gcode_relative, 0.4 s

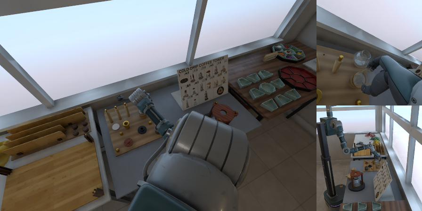R 439 -492 137, 0 0 -100, 46 -89 0, 51, tips 15 13 125, 24 79 125, 6 80 125, -10 41 58, -21 41 53. Base. Head -61 53. Camera 88 -71 844, 29 -53 -80, -88 -48 0

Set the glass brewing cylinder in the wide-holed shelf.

G91 G1 X-43.5 Y-15.5 Z65.8 A0.0 B0.0 C0.0 S36.8
M100 (ring) -0.9 0.7 -1.2
M100 (little) -0.3 0.8 -1.7
